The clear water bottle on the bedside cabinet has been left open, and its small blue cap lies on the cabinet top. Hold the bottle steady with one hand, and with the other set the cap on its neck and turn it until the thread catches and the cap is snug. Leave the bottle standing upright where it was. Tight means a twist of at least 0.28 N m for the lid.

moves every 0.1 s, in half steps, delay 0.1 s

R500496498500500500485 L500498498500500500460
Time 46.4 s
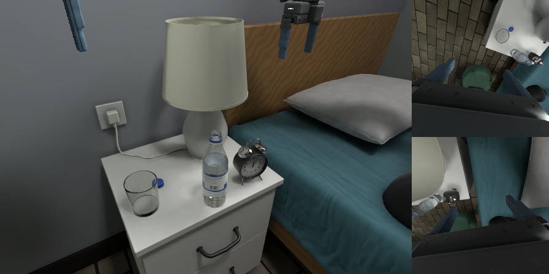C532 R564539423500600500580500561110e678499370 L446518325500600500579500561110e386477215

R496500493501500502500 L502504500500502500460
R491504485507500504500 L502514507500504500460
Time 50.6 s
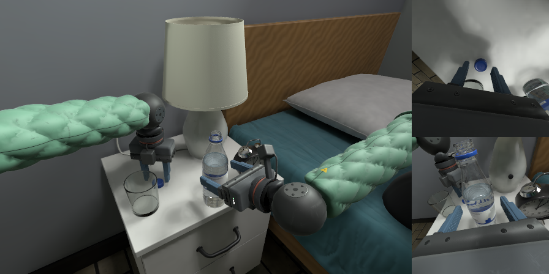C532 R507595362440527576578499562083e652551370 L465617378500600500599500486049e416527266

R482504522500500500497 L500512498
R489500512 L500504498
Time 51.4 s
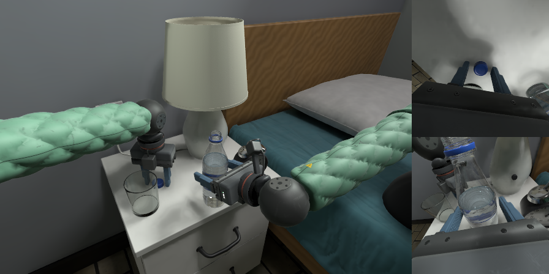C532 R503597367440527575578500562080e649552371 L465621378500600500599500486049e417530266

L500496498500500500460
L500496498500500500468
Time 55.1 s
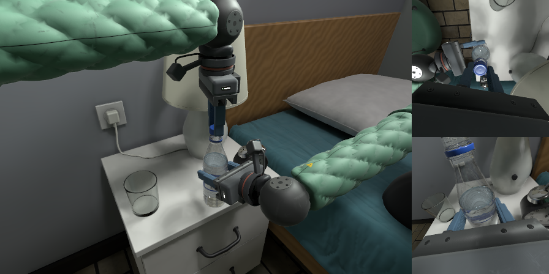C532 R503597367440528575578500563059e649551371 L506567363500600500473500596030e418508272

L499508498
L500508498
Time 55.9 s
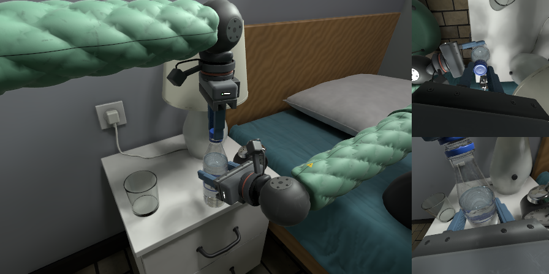C532 R503597367440528575578500563059e649551371 L506569363500600500473500596030e418510272

hold
hold
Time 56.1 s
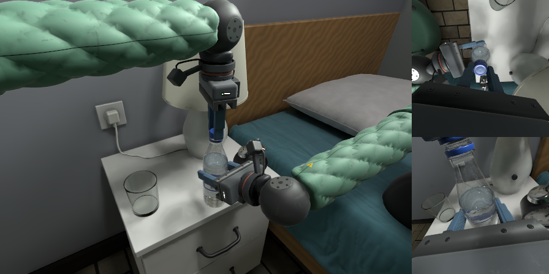C532 R503597367440528575578500563059e649551371 L506569363500600500473500596030e418510272

L500498498500506500500
L500500498500514500500
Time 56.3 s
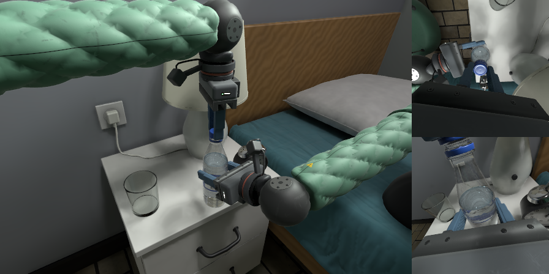C532 R503597367440528575578500563059e649551371 L506569363500600500473500596030e418510272

L499502498500530500500
L499502498500552500500
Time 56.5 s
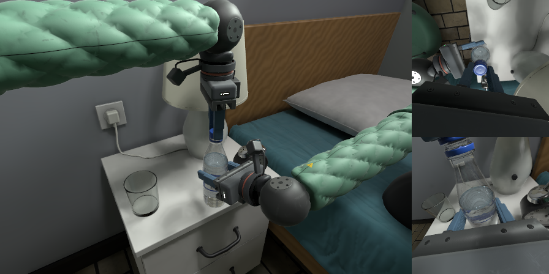C532 R503597367440527575578500563059e649551371 L506569363500600500481500598030e418510273

L500502500500566500500
L500502500500572500500
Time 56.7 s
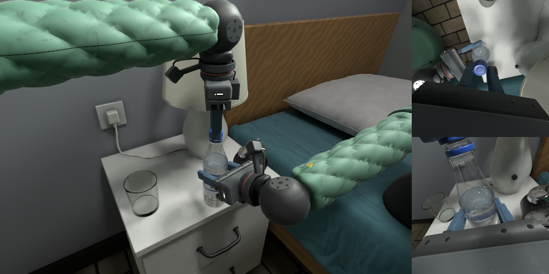C532 R503597367440527575578500563059e649551371 L506569363500600500503500600030e418510272

L500502500500574500500
L500502500500576500500
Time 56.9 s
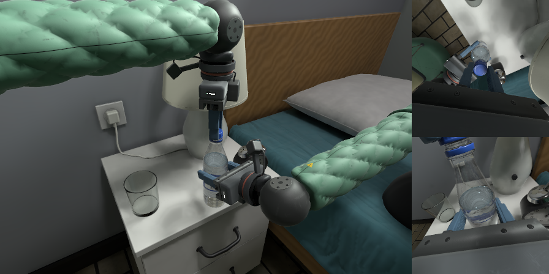C532 R503597367440527575578500563059e649551371 L506569363500600500529500596030e419510273

L500502500502574500500
L500502498502574500500
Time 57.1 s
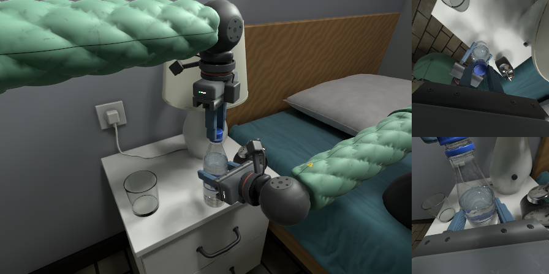C532 R503597367440528575578500563059e649551371 L506569364500600500554500584030e419509273

L500500498500574500500
L500500500500572500500
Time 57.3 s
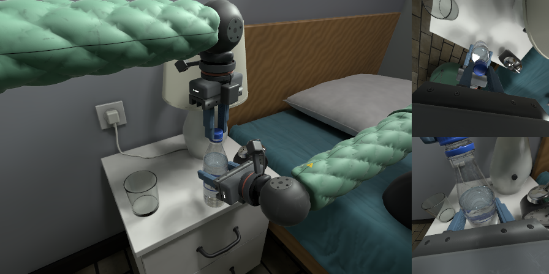C532 R503597367440527575578500563059e649551371 L506569363500600500575500566030e419509273

L502502500502574500500
L502500500502576500500
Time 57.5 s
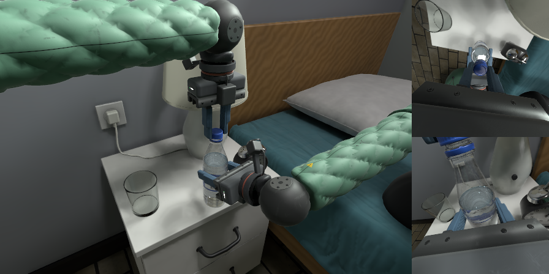C532 R503597367440527575578500562059e649551371 L506569364500600499590500543030e419509273

L500500498502574499500
L500500500502574499500
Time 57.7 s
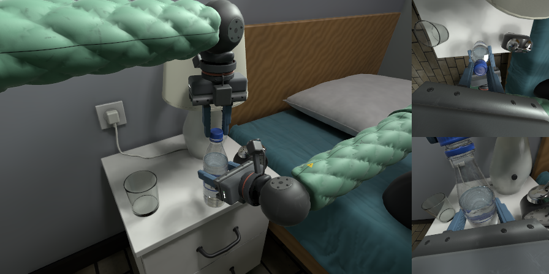C532 R503597367440527575578500562059e649551371 L506569364500600500599501517030e419509273

L502500500502576500500
L502500499502576500500
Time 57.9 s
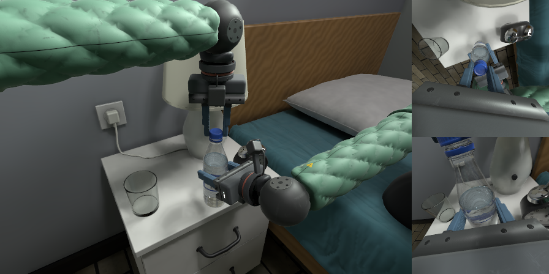C532 R503597367440527575578500562059e649551371 L506569364500600500599500489030e419509273

L502500499502576499500
L502500499502574499500
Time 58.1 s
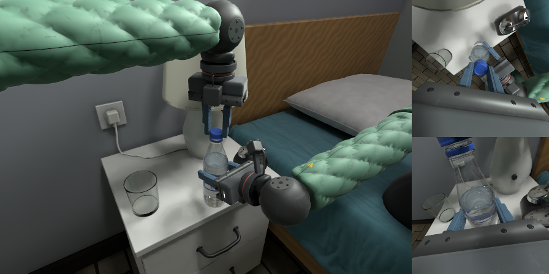C532 R503597367440527575578500562059e649551371 L506569364499600500592500462030e419508273

L502502499502574499500
L502500499502574499500
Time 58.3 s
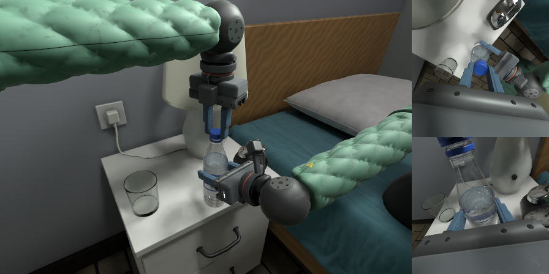C532 R503597367440527575578500562059e649551371 L506569363500600500578500438030e419508273

L502500499502576499500
L502500499502576499500
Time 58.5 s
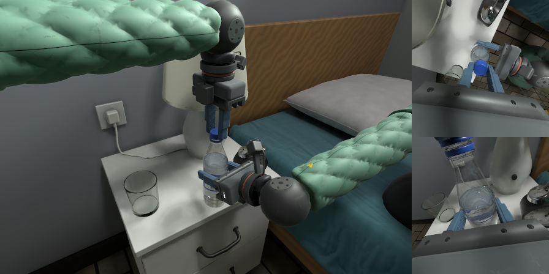C532 R503597367440527575578500562059e649551371 L506569363499600500558500419030e419508273

L502502499502574499500
L502500499502574499500
